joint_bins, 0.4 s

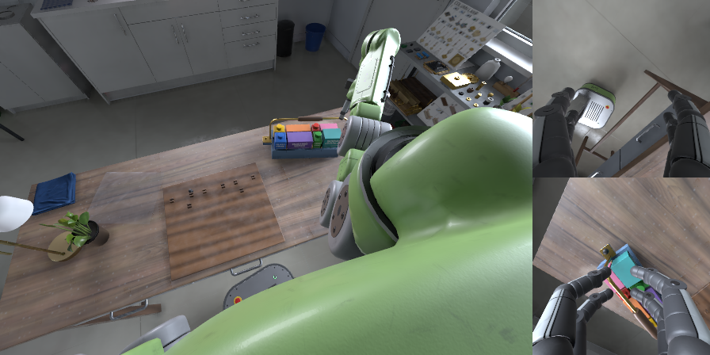R joints 48 29 58 21 129 136 -37, 450 -612 227, 0 -1 -100, -46 89 -1, 26, tips 18 -21 147, 18 21 147, -18 21 147, -18 -20 146. L joints 93 -17 67 62 123 144 -123, 64 596 125, 0 0 -100, 89 45 0, 126, tips 18 74 147, 18 -74 147, -18 -74 147, -18 74 147. Torso joints 818. Base. Head -30 60. Camera 90 -35 788, 43 -25 -87, -50 -87 0

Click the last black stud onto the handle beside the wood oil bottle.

98 63 179 158 106 157 161 52 128 128 128 128 128 128 128 128 128 128 128 128 128 128 128 128 128 128 128 255 128 128 128 128 128 128 128 128 128 128 128 128 128 128 128 128 128 128
